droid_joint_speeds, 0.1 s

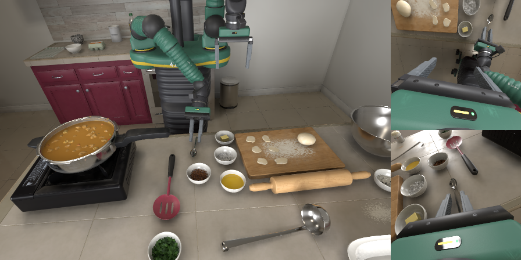R joints -26 73 31 92 -122 62 -39, 550 126 29, 77 -6 -64, -8 -100 0, 26. L joints 13 4 0 117 0 59 -14, 394 279 301, 0 0 -100, 0 -100 0, 110. Torso joints 795. Base. Camera 1267 226 626, -79 -11 -60, -9 99 -5

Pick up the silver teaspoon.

[-0.14, 0.11, -0.07, -0.03, -0.16, 0.29, 0.19, 0.76, 0.00, -0.01, 0.00, 0.00, 0.00, 0.00, -0.01, 0.00, -0.002, 0.000, 0.000, 0.00]
